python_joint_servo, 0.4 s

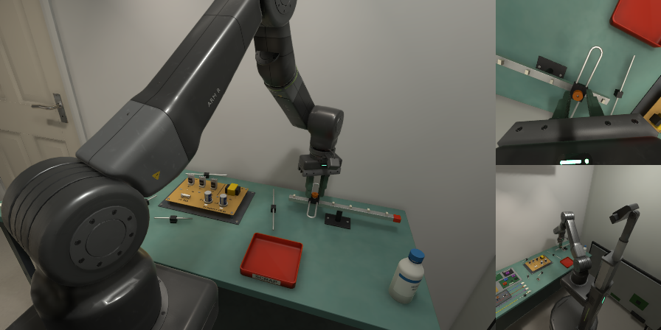R joints 19 62 70 0 49 133, 602 -255 86, 0 0 -100, -47 88 0, 30. Torso joints 453. Base. Camera -126 -263 549, 84 26 -47, 30 -95 3
arm.servo_j([0.330, 1.075, 1.214, 0.002, 0.849, 2.317])
arm.gripper.move(0.030)
torso.move(0.453)
base.move(0.000, 0.000, 0.000)

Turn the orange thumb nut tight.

arm.servo_j([0.331, 1.076, 1.212, 0.002, 0.854, 1.440])
